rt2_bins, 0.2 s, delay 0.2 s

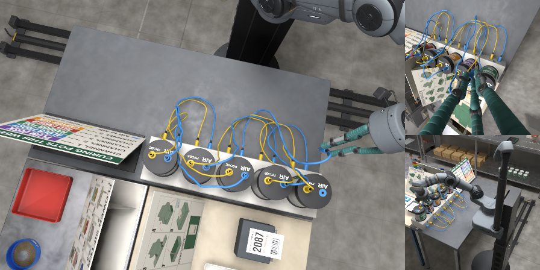R 579 176 316, 18 -41 -89, -78 49 -39, 17. Base. Camera 768 -158 1058, -20 -1 -98, -19 98 3

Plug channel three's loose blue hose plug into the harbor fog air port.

0 154 140 117 134 114 113 255 128 128 128
